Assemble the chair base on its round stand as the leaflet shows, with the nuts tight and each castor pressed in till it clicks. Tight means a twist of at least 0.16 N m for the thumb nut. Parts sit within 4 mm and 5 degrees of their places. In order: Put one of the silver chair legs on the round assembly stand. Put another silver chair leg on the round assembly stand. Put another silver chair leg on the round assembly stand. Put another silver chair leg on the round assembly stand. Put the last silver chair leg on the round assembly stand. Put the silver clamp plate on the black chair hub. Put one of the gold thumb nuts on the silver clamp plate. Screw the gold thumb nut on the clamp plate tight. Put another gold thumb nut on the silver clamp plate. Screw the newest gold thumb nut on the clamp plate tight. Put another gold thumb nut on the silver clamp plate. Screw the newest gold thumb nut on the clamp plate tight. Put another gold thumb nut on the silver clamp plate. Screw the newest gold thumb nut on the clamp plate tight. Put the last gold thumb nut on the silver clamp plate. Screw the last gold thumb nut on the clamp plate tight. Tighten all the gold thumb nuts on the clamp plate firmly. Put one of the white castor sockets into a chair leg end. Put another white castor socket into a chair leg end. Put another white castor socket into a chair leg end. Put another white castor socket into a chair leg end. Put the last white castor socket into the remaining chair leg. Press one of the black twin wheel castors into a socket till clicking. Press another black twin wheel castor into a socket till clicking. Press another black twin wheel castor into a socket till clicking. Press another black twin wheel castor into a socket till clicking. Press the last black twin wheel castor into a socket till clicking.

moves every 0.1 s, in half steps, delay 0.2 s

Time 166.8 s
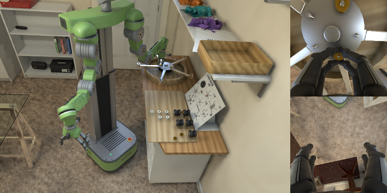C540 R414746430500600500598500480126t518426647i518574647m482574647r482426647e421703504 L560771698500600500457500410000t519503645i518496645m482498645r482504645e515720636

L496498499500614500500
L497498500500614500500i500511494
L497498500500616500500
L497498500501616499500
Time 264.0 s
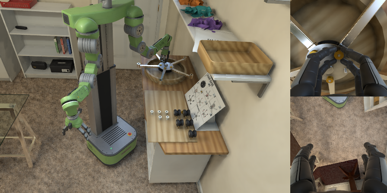C540 R413746447500600500598500479126t518426647i518574647m482574647r482426647e420702521 L569770712500600500540500592009t518512646i518487647m482488646r482513646e520716654

L499500499500386500500
L499500499500386500500
L499498501500386500500
L499498501500386500500
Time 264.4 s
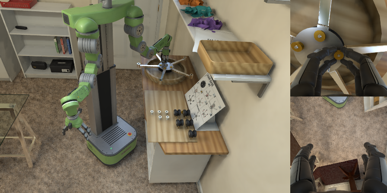C540 R413746447500600500598500479126t518426647i518574647m482574647r482426647e419702521 L569770712500600500456500590009t518512646i518487647m482488646r482512646e520716654

L497498500500386500500
L499498499500386500500
L500498500500386500500
L499500499500386500500
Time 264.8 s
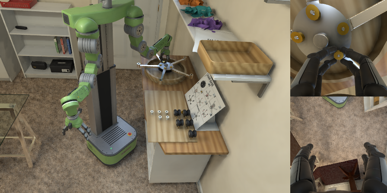C540 R413746447500600500598500479126t518426647i518574647m482574647r482426647e419702521 L570770712500600500403500525009t518512646i518487647m482488646r482512646e520717654

L497498500500386500500
L497498500500386500500
L499498501501386499500
L500500500501386499500
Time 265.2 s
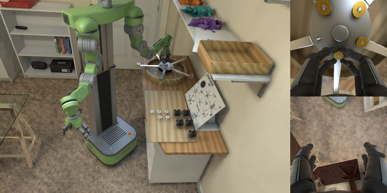C540 R413746447500600500598500479126t518426647i518574647m482574647r482426647e419702521 L569770712499600500418499443009t518512646i518487647m482488646r482512646e520717654

L499500499500394500500
L499498499500434500500
L497498500500476500500
hold
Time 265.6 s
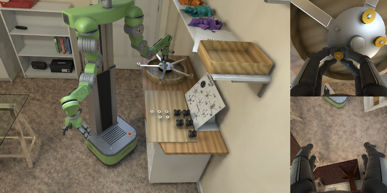C540 R413746447500600500598500479126t518426647i518574647m482574647r482426647e419702521 L570770712499600500475500403009t518512646i518487647m482488646r482512646e520718654

hold
L500502500500494500500t500498500i500503500m500502500r500498500
L500506500500486500500t500495500i500505500m500504500r500495500
L499506499500484500500m500504500
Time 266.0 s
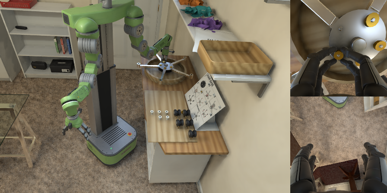C540 R413746447500600500598500479126t518426647i518574647m482574647r482426647e419702521 L570771712499600500479500402008t518512646i518488647m482488646r482512646e520718654

L497502500501488499500t500495500i500505500m500505500r500495500
L497498500501490499500t500496500i500505500m500505500r500495500
Lt500499499i500502499m500502499r500498499
L500500500500510500500t500496498i500506497m500506497r500494497
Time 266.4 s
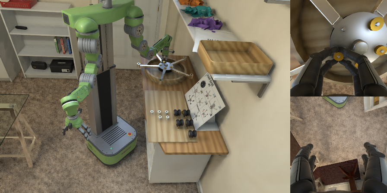C540 R413746447500600500598500479126t518426647i518574647m482574647r482426647e419702521 L569771712500600500489500401000t518507647i518493647m482492647r482508647e520718654

L500500500500530500500t500494496i500509495m500508495r500492495
L500498500500566500500t500494497m500508496r500492496
L500498500500598500500t500494497i500509496m500509496r500491496
L500498500500612500500t500495498i500508497r500492497
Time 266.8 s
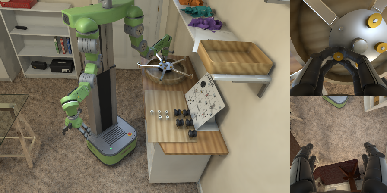C540 R413746447500600500598500479126t518426647i518574647m482574647r482426647e420702521 L569771712500600500465500406000t519504645i518496645m482496645r482505645e520718654

L499498499500614500500t500495498i500508496m500508496r500490496
L499496499500614500500t500494498i500510495m500509496r500489495
L499498499499614501500
L500498500499616501500
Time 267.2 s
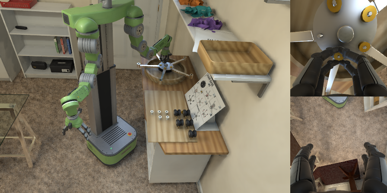C540 R413746447500600500598500479126t518426647i518574647m482574647r482426647e420702521 L569771712500600501406500465000t519503645i518496645m482497644r482504645e520718654

L499498499500616500500t499494497r500489495
L499498499500614500500i500511495
L499498499500614500500
L497498500500616500500
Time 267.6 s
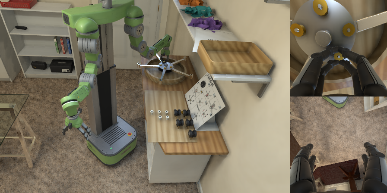C540 R413746447500600500598500479126t518426647i518574647m482574647r482426647e419702521 L570771712500600500413499549000t519503645i518496645m482498644r482505646e520717654

L499498501500616500500m500509496
L500498500500614500500
L500498500500614500500
L500498500500616500500
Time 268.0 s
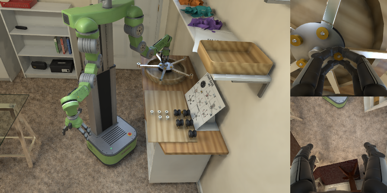C540 R413746447500600500598500479126t518426647i518574647m482574647r482426647e419702521 L569771712500600500492500600000t519503645i518496646m482498645r482505646e520716654

L500498500500616500500r500488494e500500500
L500498500500614500500
L500498500500614500500
L500498500500614500500
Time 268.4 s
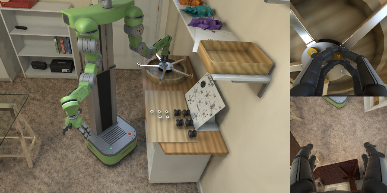C540 R413746447500600500598500479126t518426647i518574647m482574647r482426647e419702521 L569772712500600500563500578000t519502645i518496646m482498645r482504646e520715654

L500498500500614500500
L500498500500614500500
L500498500500616500500
L499498499500616500500
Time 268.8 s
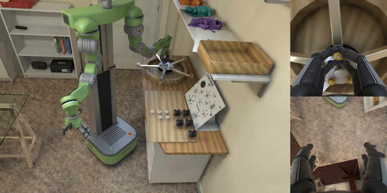C540 R413746447500600500598500479126t518426647i518574647m482574647r482426647e419702521 L570772712500600500600500503000t519502645i518495646m482497645r482504645e520714654

L499498499499614499500
L500498500499614499500e501496501
L500498500500606500500
L500496500500566500500t500494497
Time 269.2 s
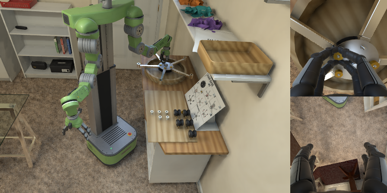C540 R413746447500600500598500479126t518426647i518574647m482574647r482426647e419702521 L569772712500600500567500426000t519502645i518495646m482498645r482504645e520713654

L500498500500524500500
hold
hold
L500496500500506500500r500489495
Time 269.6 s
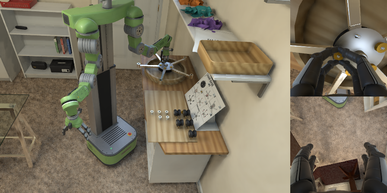C540 R413746447500600500598500479126t518426647i518574647m482574647r482426647e419702521 L569772712500600500541500409000t519503645i518495646m482498645r482504645e520712654

L500496500500512500500t499498498i500508496m500505497r500494496
L500494500500502500500t499504500i500499499m500497500r500502499
L500490500500482500500t499509502i500494501m500491502r500507501
L500490500500444500500t499510502i500492501m500490502r500509502
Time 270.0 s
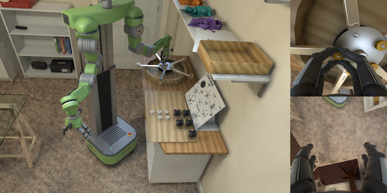C540 R413746447500600500598500479126t518426647i518574647m482574647r482426647e419702521 L569772712499600500538500407000t519503644i518495646m482497645r482504645e520712654

L499494499500408500500t500508502i500492501m500491501r500508502
L497500500500390500500t500503500i500496500r500506501
L497500500500388500500t501500500i500499500m500499500r500502500
L497500500500390500500t500499500m500501500r500499500
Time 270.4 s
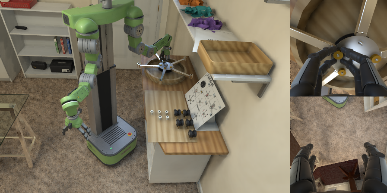C540 R413746447500600500598500479126t518426647i518574647m482574647r482426647e419702521 L570770712500600500583500445010t518513647i518487647m482487646r482513647e520713654

L499500501500390500500
L500498500500388500500
L499498499501388501500
L499498499501390501500
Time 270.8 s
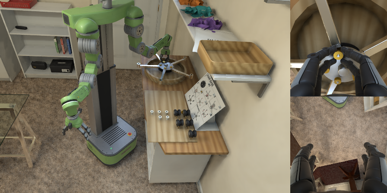C540 R413746447500600500598500479126t518426647i518574647m482574647r482426647e419702521 L570770712500600500597500525009t518512647i518487646m482487646r482513647e520714654

L497500500500390500500
L497500500500388500500
L499500499500388500500
L500498500500390500500
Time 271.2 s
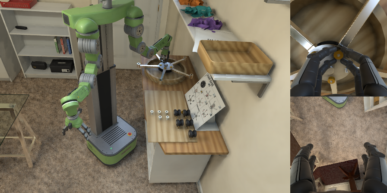C540 R413746447500600500598500479126t518426647i518574647m482574647r482426647e419702521 L569771712499600500546500589009t518512647i518488646m482488646r482512647e520716654

L499498499500390500500
L497498500500388500500
L499498501500388500500
L499498501500390500500
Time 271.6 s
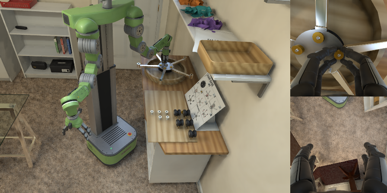C540 R413746447500600500598500479126t518426647i518574647m482574647r482426647e419702521 L570770712500600500464500593009t518512647i518488646m482488646r482512647e520717654

L499498499500390500500
L499500499500388500500
L499500501500388500500
L497500500500390500500
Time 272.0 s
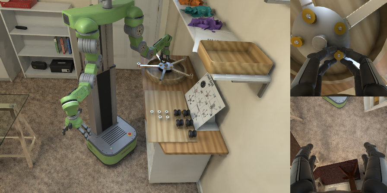C540 R413746447500600500598500479126t518426647i518574647m482574647r482426647e419702521 L570770712500600500407500536009t518512647i518488646m482488646r482512647e520717654

L497498500500390500500
L499498499500390500500
L499498499500388500500
L499498499500388500500
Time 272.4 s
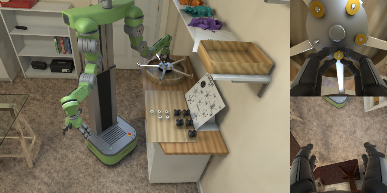C540 R413746447500600500598500479126t518426647i518574647m482574647r482426647e419702521 L570770712500600500411500455009t518512647i518488646m482488646r482512647e520718654

L499498501500396500500
L499500501500436500500
hold
hold
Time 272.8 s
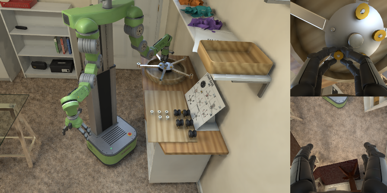C540 R413746447500600500598500479126t518426647i518574647m482574647r482426647e419702521 L570770712500600500461499408009t518512647i518488646m482488646r482512647e520718654

L499498499500500500500
hold
L497500500500498500500t500497500i500502500m500502500r500497500
L497504500501492499500t500495500i500505500m500505500r500495500
L499506499501486499500t500495500r500495500
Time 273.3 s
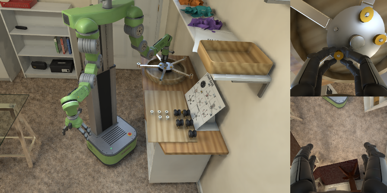C540 R413746447500600500598500479126t518426647i518574647m482574647r482426647e419702521 L570771712500600500463499407008t518512647i518488646m482488646r482512647e520718654

L497504497500486500500t500495500i500505500m500505500r500494500
L497500500500488500500t500496500i500505500m500505500
L497500500500490500500t500496498i500506497m500507497r500493497
Lt500488494i500517492m500517492r500483492
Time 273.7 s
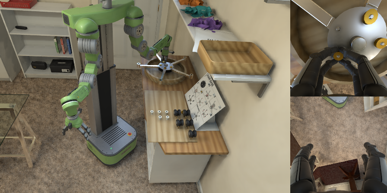C540 R413746447500600500598500479126t518426647i518574647m482574647r482426647e419702521 L569771712500600500472500404000t518506647i518492647m482492647r482507647e520718654

L500500500500510500500t500483491i500524487m500524487r500476487
L500500500500530500500t500486493i500519490m500519490r500481490
L499498499500564500500i500516492
L499498499500596500500i500517491m500517491r500482490
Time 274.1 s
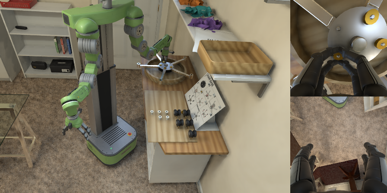C540 R413746447500600500598500479126t518426647i518574647m482574647r482426647e419702521 L569772712500600500464500407000t519503646i518497645m482497645r482503646e520718654

L499498499500608500500t499487493i500520489m500519489r500480488
L499498499500610500500t499486492i500523487m500521488r500478487
L499498499500612500500t499485492i500524486m500522487r500476486
L499498499500612500500
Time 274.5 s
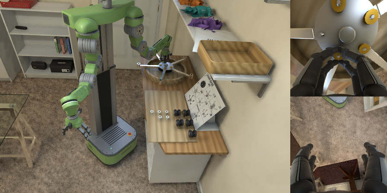C540 R413746447500600500598500479126t518426647i518574647m482574647r482426647e420702521 L569771712500600500406500467000t519502645i518496646m482497645r482503646e520718654

L499498499500612500500r500476485
L499498499500612500500r500475485
L499498499499612501500i500525485m500522487
L499498499500612500500
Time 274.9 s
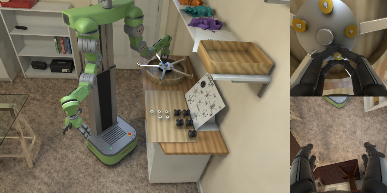C540 R413746447500600500598500479126t518426647i518574647m482574647r482426647e419702521 L569771712500600500413500549000t519501645i518495646m482498645r482504646e520717654

L499500499500612500500
L499500499500612500500r500474484
L499500499500612500500
L499500499500612500500
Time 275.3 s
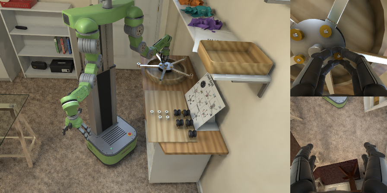C540 R413746447500600500598500479126t518426647i518574647m482574647r482426647e419702521 L569771712500600500469500595000t519501645i518495646m482498645r482505647e520716654

L499500499500612500500
L499500499500610500500
L499500499500610500500
L499500499500612500500
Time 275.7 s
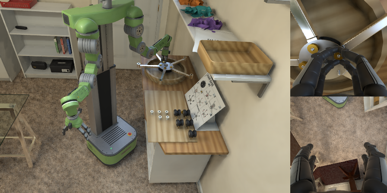C540 R413746447500600500598500479126t518426647i518574647m482574647r482426647e419702521 L569771712500600500550500587000t519501645i518495646m482498645r482505647e520715654

L499500499500612500500
L499500499500612500500
L499500499501612501500
L499500499501612501500
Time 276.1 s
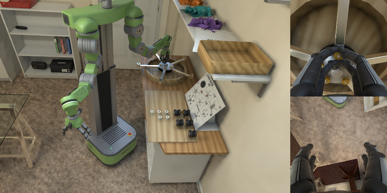C540 R413746447500600500598500479126t518426647i518574647m482574647r482426647e419702521 L569771712500600500598500521000t519501645i518494646m482499645r482506647e520714654

L499500499500612500500i500525486m500519489r500474485
L499500499500612500500i500526485
L499500499500612500500t499487493
L499502499500604500500
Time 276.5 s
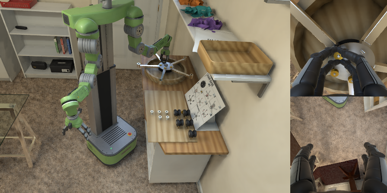C540 R413746447500600500598500479126t518426647i518574647m482574647r482426647e419702521 L569771712500600500580500441000t519500645i518492648m482499644r482508648e520712654

L499502499500566500500t499489494i500527485m500518490
L500502497500524500500r500472485
Li500528485m500516491r500472485
Lr500473485
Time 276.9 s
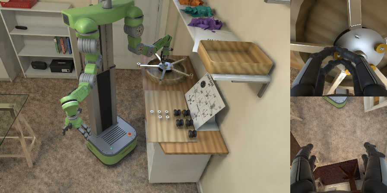C540 R413746447500600500598500479126t518426647i518574647m482574647r482426647e419702521 L569771712500600501542501409000t520499644i518490648m482500644r482509648e520711653

Lt499491495i500527486m500515492r500473486
Lt499498497i500519490m500508495r500481490
L499500499t499510501i500504496m500493501r500497496
L500496500t499519502i500492498m500482502r500509498
L499490501t499516502i500490500m500482503r500510499
L499468501t499512502i500489501m500485503
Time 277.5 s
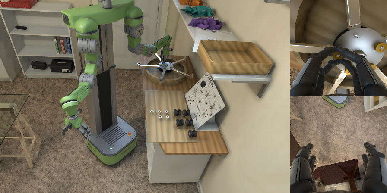C540 R413746447500600500598500479126t518426647i518574647m482574647r482426647e419702521 L569771712500600500542500409000t520505645i518491646m482497644r482509647e520711653

L501454493t499504501i500494501m500493501
L518456462500492500500i500498500m500498500
L536468423500482500500
L545482399499478501500
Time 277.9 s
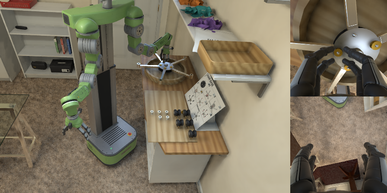C540 R413746447500600500598500479126t518426647i518574647m482574647r482426647e420702521 L570764710500600501543501410023t518519647i518480647m482481647r482519646e520710651

L548494391499476501500
L548500388499476499500
L545500388499476499500
L541500386497474500500
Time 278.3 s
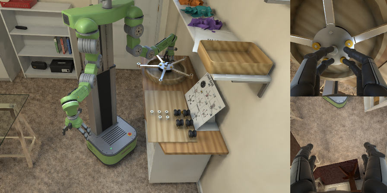C540 R413746447500600500598500479126t518426647i518574647m482574647r482426647e420702521 L580761688499600501558501418022t518519647i518481647m482481646r482519647e520713640

L538500386497474500500
L534500385497474500500
L533498384499474499500
L528500382500474500500
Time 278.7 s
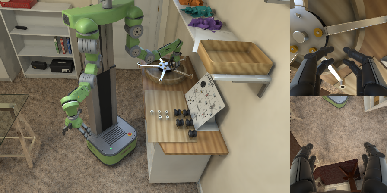C540 R413746447500600500598500479126t518426647i518574647m482574647r482426647e420702521 L590761663500600500572501431022t518519647i518481647m482481646r482519647e521715631

L525500382499474501500
L523500382497472500500
L520500382499472499500
L517498382499474499500
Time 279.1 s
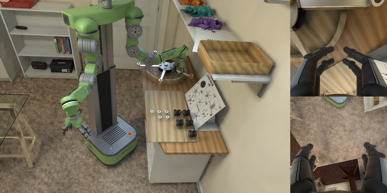C540 R413746447500600500598500479126t518426647i518574647m482574647r482426647e420702521 L596761637499600501585501447022t518519647i518481647m482481646r482519647e523717623

L513498381499474499500
L511498380499474499500
L508498380497474500500
L506498380497474500500
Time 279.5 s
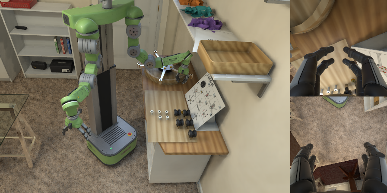C540 R413746447500600500598500479126t518426647i518574647m482574647r482426647e419702521 L600761611500600501594501465022t518519647i518481647m482481646r482519647e526717614

L501498381499476499500
L496498381499476499500
L492498380499476499500
L490500381499478499500
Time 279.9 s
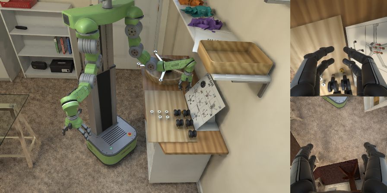C540 R413746447500600500598500479126t518426647i518574647m482574647r482426647e419702521 L601761584499600501599501483022t518519647i518481647m482481646r482519647e530716604

L489502386497478500500
L487512398497480500500
L490524412499484499500
L494536444499488499500
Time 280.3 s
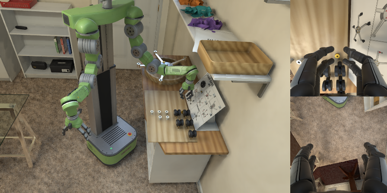C540 R413746447500600500598500479126t518426647i518574647m482574647r482426647e419702521 L599762558499600501600501501022t518519647i518481647m482481646r482519647e533713593

L495540476
L499528496
L500510503
hold
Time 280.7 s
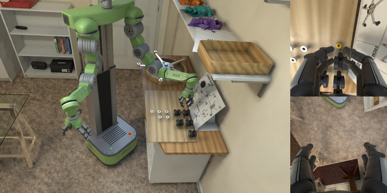C540 R413746447500600500598500479126t518426647i518574647m482574647r482426647e419702521 L598770547499600501600501508022t518519647i518481647m482481646r482519647e534713589

hold
hold
hold
hold
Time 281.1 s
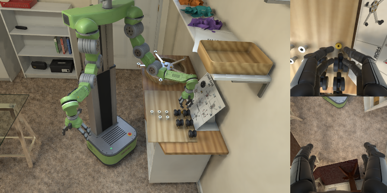C540 R413746447500600500598500479126t518426647i518574647m482574647r482426647e419702521 L598771547500600500600500507022t518519647i518481647m482481646r482519647e534713589

L500500503
L500500506
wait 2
L499498501
hold
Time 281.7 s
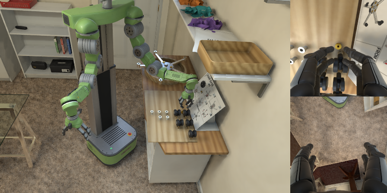C540 R413746447500600500598500479126t518426647i518574647m482574647r482426647e419702521 L598771548500600500600500507022t518519647i518481647m482481646r482519647e534713589

L499502501499506499500e500486500
L497508503499520499500e497488503
L497524503499524499500e499498501
L497548503
L500556500
